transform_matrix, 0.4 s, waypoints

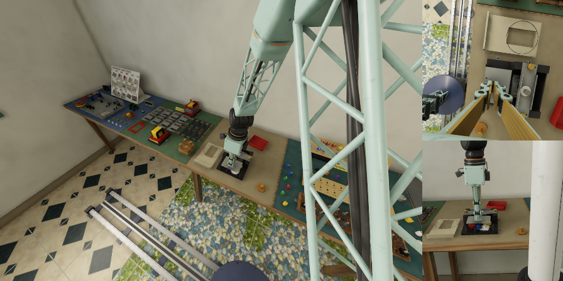R 536 373 86, 1 1 -100, 100 0 1, 5. Camera 50 248 782, 61 33 -72, 48 -88 0
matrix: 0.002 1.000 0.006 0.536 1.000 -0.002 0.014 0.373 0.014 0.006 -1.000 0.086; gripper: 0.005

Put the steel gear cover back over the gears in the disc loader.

matrix: 0.002 1.000 0.004 0.536 1.000 -0.002 0.000 0.369 0.000 0.004 -1.000 0.069; gripper: 0.000
